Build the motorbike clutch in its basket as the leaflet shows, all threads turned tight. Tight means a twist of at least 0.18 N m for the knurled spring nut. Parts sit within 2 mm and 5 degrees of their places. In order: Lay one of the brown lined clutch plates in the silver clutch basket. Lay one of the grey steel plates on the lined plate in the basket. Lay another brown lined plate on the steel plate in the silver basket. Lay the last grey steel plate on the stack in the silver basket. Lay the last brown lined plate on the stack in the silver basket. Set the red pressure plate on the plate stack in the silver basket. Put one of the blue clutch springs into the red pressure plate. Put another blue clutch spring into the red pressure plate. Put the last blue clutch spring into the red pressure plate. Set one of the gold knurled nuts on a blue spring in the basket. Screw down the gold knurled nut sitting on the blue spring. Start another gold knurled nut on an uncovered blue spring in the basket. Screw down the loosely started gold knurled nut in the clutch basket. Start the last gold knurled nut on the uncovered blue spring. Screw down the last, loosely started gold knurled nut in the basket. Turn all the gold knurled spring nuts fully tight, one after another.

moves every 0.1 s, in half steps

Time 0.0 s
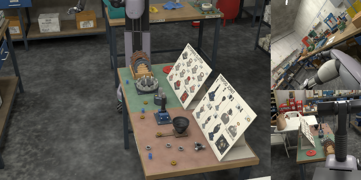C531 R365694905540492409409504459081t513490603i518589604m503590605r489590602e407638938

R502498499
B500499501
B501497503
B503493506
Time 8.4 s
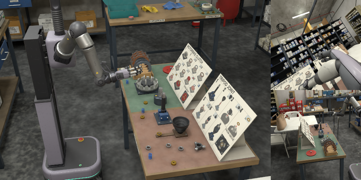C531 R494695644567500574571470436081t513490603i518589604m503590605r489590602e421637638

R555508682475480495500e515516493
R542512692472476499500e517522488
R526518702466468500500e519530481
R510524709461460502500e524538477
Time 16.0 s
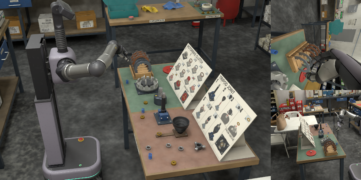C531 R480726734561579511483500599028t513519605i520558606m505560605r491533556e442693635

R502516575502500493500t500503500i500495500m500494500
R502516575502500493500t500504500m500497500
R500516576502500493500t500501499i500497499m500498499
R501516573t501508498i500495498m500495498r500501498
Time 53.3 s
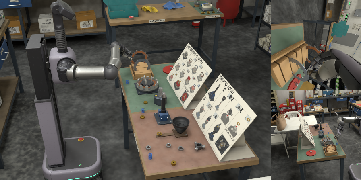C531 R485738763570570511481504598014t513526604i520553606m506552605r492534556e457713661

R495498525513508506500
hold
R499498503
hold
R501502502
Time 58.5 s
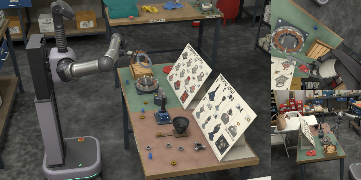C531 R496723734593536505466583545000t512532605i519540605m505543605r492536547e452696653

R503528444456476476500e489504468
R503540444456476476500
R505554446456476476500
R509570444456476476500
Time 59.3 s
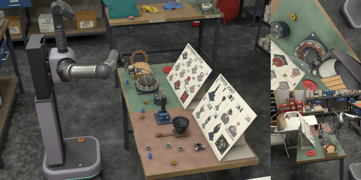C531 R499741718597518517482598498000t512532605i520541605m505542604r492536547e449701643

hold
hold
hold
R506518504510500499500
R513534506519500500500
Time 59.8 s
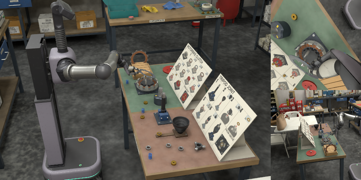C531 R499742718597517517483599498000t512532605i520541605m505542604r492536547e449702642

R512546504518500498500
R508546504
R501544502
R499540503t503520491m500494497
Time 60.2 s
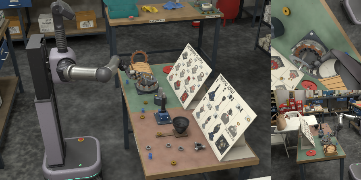C531 R501749719597515518483598506000t512532605i520541605m505542604r492536547e449706641

R496538501e504524501
R496534501
R496524501
R496512501
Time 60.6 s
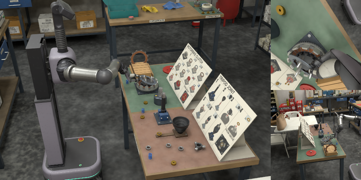C531 R501756719597515519484598506000t512532605i520541605m505542604r492536547e450709641

hold
hold
R489504499t502515494i499495498m500496498
R482506497t501505499i500499500m500499500
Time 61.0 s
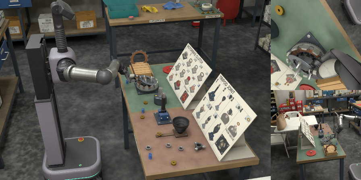C531 R500756719597515519483598506000t512531605i520541605m505542604r492536547e450709641

R476508497500500500500t500499500i500501500m500501500
R473510496t500498500i500503501m500503500
R472512499t500498500i500504501m500504500
R472512499t500497499i500505501m500506500
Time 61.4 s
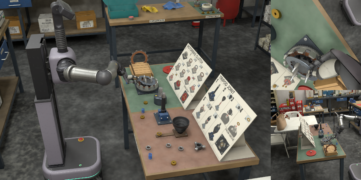C531 R496758718597515519483598506002t512528605i520542606m505542604r492537547e449710640

R472514497t500496499i500511501m500510501r500499504
R473512496t500498500i500511501m500510502r500497505
R479508499t501500500i501509500m500505501r500498505
R487502500t500501500i501504498r500499504
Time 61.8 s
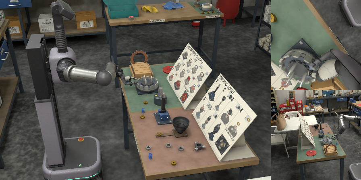C531 R492760717597515519483598506013t512526605i519550607m505552605r492534551e449711640

Ri501502498m500499500r500500504
hold
hold
R496458520516510511500t500499500i500501500m500501500e501492502
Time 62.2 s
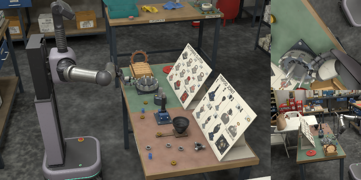C531 R491760717597515519483598506013t512527604i520551605m505552605r492534555e449711640

R492416540534520520500i500501500e502476508
R490388558547526529500e506466523
R487384570552528531500e509462533
R485400583553530533500e516468549
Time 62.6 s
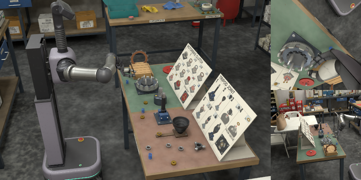C531 R491748723597523512475593526014t512526604i520552605m505553605r492534555e450706642

R483418596553530533500e522480560
R480442612554530535500e527494577
R477462623555530533500e528504586
R476480632555530533500e527512594
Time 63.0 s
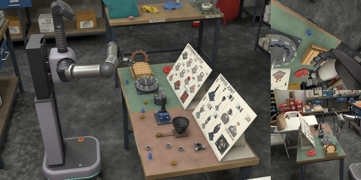C531 R488735741591541504465572560015t512526604i520552605m505553605r492534555e454704654

R476488638555530533500e522516600
R475494641555530533500e518526599
R475494641555530533500e512530599
R475496641555530533500e505532599
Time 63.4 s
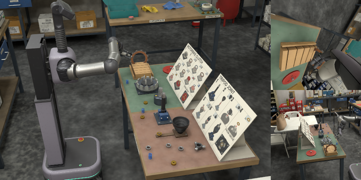C531 R484734760584554504467547582015t512526604i520552605m505553605r492534555e457707670

R475496641555528533500e499534599
R476496638555528533500e493536599
R476498632552528531500e487538595
R482498594537520522500e488528571
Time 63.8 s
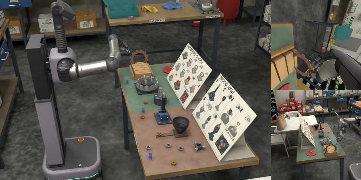C531 R480734786573568510478510597015t512526604i520552605m505553605r492534555e457713687

R490498552
hold
R499498504
R498498501502500499500
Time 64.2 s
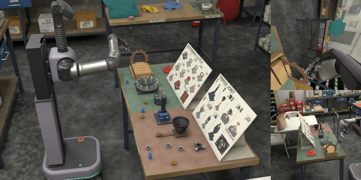C531 R479734792570571512482500598015t512526604i520552605m505553605r492534555e456715692

hold
R498500501
hold
R509510503498500501500
R528528508496502499500
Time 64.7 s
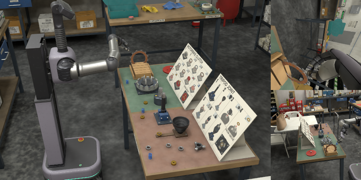C531 R479735793570571513482500598015t512526604i520552605m505553605r492534555e456715692

R540544512
R544548513496502499500
R539542510
R533534506497500499500e497518509
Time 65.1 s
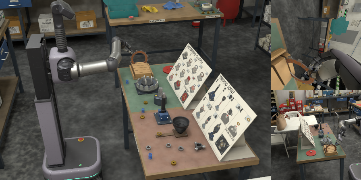C531 R485741794570571510483502599015t512526604i520552605m505553605r492534555e455717694

R522524503e498516507
R513514502e499510503
Re499506504
hold
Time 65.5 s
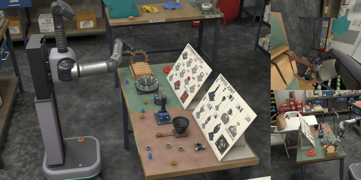C531 R489745795570571510483503599015t512526604i520552605m505553605r492534555e455719695

hold
hold
Rt500505500i500495500m500495500
hold
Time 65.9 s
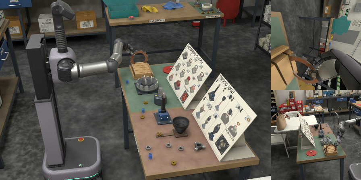C531 R489745795570571510483503599011t512527604i520550606m505551605r492534555e455719695

Ri500494500m500495500
Rt500504500i500494500m500495500
Rt500504500i500494500m500495500
Rt500504500m500495500
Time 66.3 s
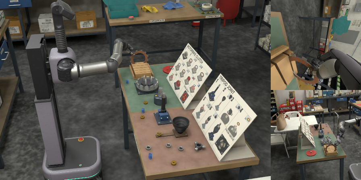C531 R489745795570571510483503599001t512531605i521545606m505545606r492534555e455719695

Rt501502499i499497499m500499499
Rt501508497i498496498m500498498r500500499
Rt502514495i498494497m499496497r500500497
Rt502515494i498493497m499495497
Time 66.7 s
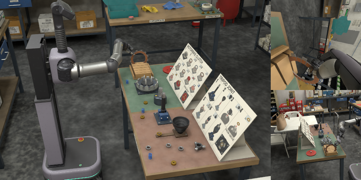C531 R489745795570571510483503599000t513533604i520544606m505544605r492534553e455719695

Ri498492497m499494497
Rr500500498
R497494499t501513495r500500498
R498476501r500500498
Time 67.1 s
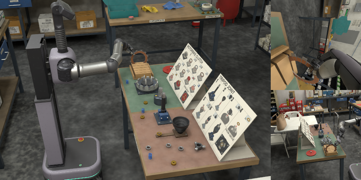C531 R489745795570571510483503599000t512533604i520544606m505544605r492534551e455719695

R498452501
R498418501r500500498
R497390499e494446508
R498376494e492442509
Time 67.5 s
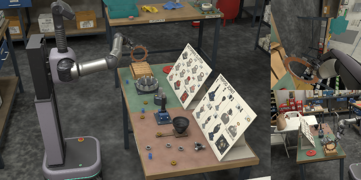C531 R489732795570571510483503599000t512533604i520543606m505544605r492534549e454713696

R498376488498498501500r500501498e491444505
R499400471488492496500
R503430451477486488500
R505464427467480481500
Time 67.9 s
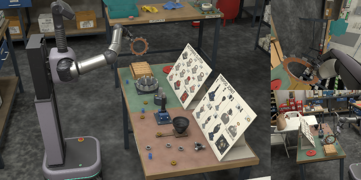C531 R489717791571570508480508598000t512533604i520543606m505544605r492535547e454704695

R507488411460474480500r500501499e512484439
R507504401457472478500e514490434
R509510398455472479500e512494433
R508514396455472477500e509494425
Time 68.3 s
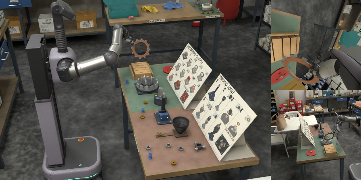C531 R491717774579561504467536587000t512533604i520543606m505544605r492536546e456702685

R508516396455472477500e506492429
R508516394453472478500e504494427
R509514394453472478500
R510514396453472478500
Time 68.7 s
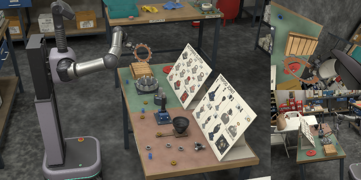C531 R493719758585552503462559571000t512533604i520543606m505544605r492536546e456701673

R508514396455472479500
R508516396455472479500e490498425
R508520396455472479500e488502426
R509526400455472477500e486508425
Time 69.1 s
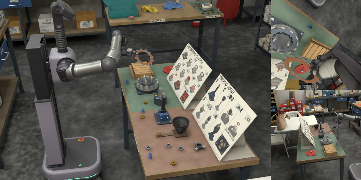C531 R495722739591541505461581544000t512533604i520543606m505544605r492536546e455700660

R511536404453472478500e483506430
R511552410453472478500e482512432
R513568418453472478500e484522438
R514588426455472477500e485534442
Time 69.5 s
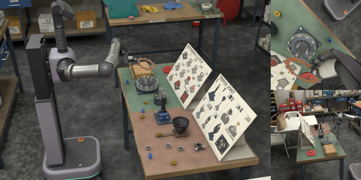C531 R497730725594531511467593515000t512533604i520543606m505544605r492536546e452702649

R513596437457474478500
R509576457470482485500
R503542478
R500516494493496498500
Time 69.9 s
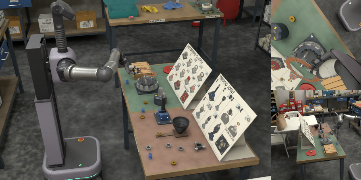C531 R499741718595526516474597497000t512533604i520543606m505544605r492536546e450706643

hold
hold
hold
R503516501504500507500
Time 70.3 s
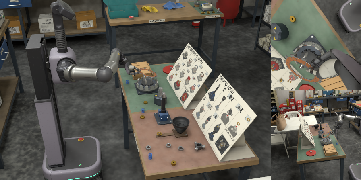C531 R499742718595526516474597496000t512533604i520543606m505544605r492536546e450706643

R505534503508502512500
R505546503508502512500
R503546503
R501542502e503524501
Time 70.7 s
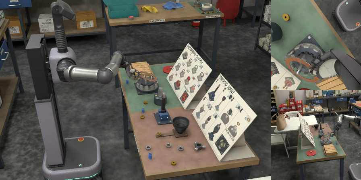C531 R500749718594531516468595500000t512533604i520543606m505544605r492536546e450709642

R499540503e503524501
R496538501e503526501
R494534500e501520496
R494522500e499508498
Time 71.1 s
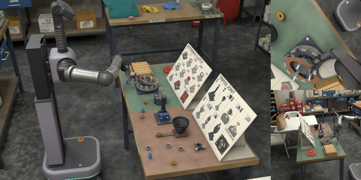C531 R500755718594531516468595500000t512533604i520543606m505544605r492536546e451713642

Re499502498
R496502501
hold
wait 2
R490502501t500507498i499496499m500497499
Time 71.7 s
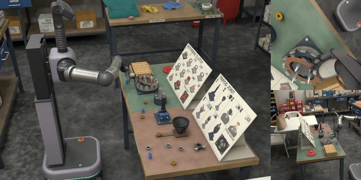C531 R499756718594531516468595500000t512533604i520543606m505544605r492536546e451713642

R483504499t501500500i500499500m500499500
R476506497t500499500i500502500m500501500
R472506497t500498500i500505501m500503500
R472508497500500500500t500497499i501506500m500504499
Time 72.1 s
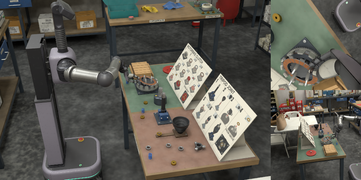C531 R496757717594531516468595500003t512531604i520545606m505546605r492536546e450713641

R474510498t500496500i500507500m500505500r500499502
R474512498t500497500i499504499r500498505
R472508497r500498507e496508495
R469498495e496504493
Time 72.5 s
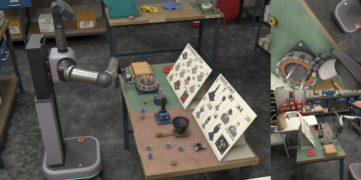C531 R492759717594531517468595500011t512527604i520551606m505551605r492534551e450714640

R469482495499500504500t501500500m501501500r500500504e495498491
R478450497497500516500e496476495
R487422500494500527500r500500502e499460503
R496398501493500536500e501444515
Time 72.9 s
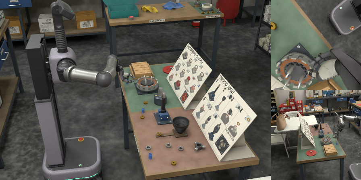C531 R488755716592536516464593500012t513527604i520552606m505552605r492534555e449711639

R497394503493500538500e502446518
R497420503497500528500
hold
hold
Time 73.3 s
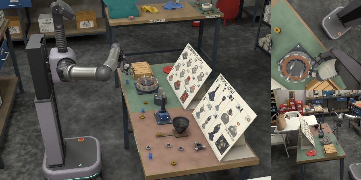C531 R488740716583553515447585497012t513527604i520552606m506552605r492534556e449704642

hold
hold
R499498503
B503502501
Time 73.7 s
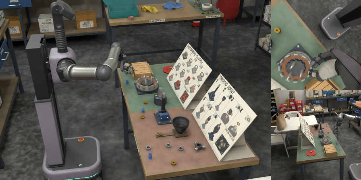C531 R488740716583554515446584497012t513527604i520552606m506552605r492534556e449704642

B512510502
B524520504
B534528506
B541533507
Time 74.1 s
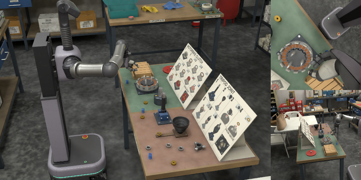C531 R497740729583553516446584496012t513527604i520552606m506552605r492534556e458704652

B543535507
B540533507
B533527506
B523519504
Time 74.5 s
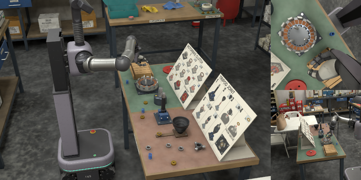C531 R512740747582554517446584495012t513527604i520552606m506552605r492534556e474704670

B510509502
hold
hold
hold
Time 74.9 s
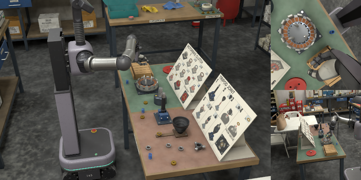C531 R512739748583553518447584495012t513527604i520552606m506552605r492534556e477704673

hold
hold
hold
hold
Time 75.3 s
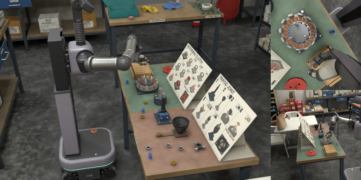C531 R513740748583554518446584495012t513527604i520552606m506552605r492534556e477704673

Rt500499500i501501500
Rt500493502i500509502m499495496
Rt499480502i498522502m499486483
Rt500470501i496530500m499484468
Rt500469497i493528496m501492467
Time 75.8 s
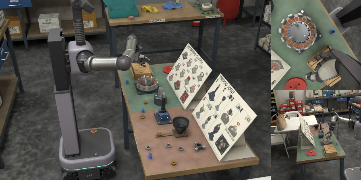C531 R513740748583554518446584495032t512511607i518572608m504538588r492534556e477704673

Ri495517496m501499475
Rm500501487
hold
Ri499503499
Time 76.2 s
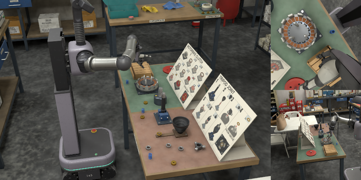C531 R513740748583554518446584495059t512491603i513587605m505537564r492534556e477704673

hold
hold
hold
R519508519515512506500t500512502i500493502
R540518538530524513500t500518502i500488502
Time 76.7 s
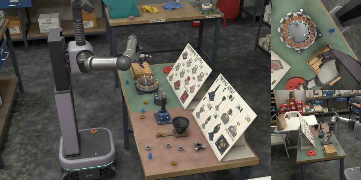C531 R514740749582554517445584500054t512495604i513586605m505537562r492534556e477704673

R557526551542534518500
R564528555547538520500t500512500i500489500e518540528
R564528555549538520500t500510500i500491500
R564530555549538520500t500512500i500490500
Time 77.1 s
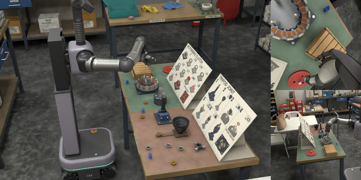C531 R524745758579559515439573532030t512511605i513571606m505537562r492534556e480710677

R564530555549538520500i500490500
R565530557549538520500t500502500i500490500
R565528557548538518500t500502500i500494500
R564528555548538518500t500503499i500495499e510546537
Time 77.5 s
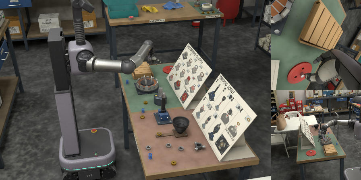C531 R535750767575564515443553563019t512517605i513561606m505536562r492534556e482715683

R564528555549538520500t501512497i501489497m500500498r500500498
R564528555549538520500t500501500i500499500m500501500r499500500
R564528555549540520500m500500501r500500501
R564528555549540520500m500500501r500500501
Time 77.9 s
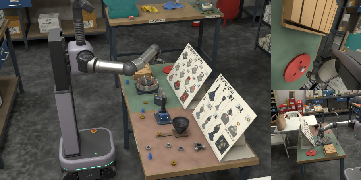C531 R545755774572568517452530583014t513521604i513558605m505537562r491534555e483723690

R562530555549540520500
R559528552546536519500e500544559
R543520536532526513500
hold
